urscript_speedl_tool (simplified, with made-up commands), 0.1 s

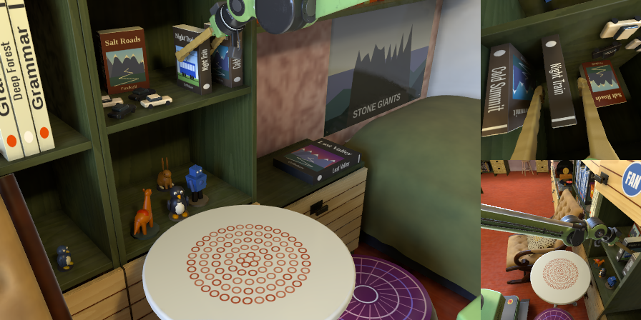R -116 281 1157, -53 57 63, -76 0 -65, 70. Camera 1300, -1 45 89, 100 1 0

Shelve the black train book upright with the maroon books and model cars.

speedl(in_tool([0.037, 0.002, -0.051, 0.00, 0.00, 0.00]), a=5)
rq_move(68)
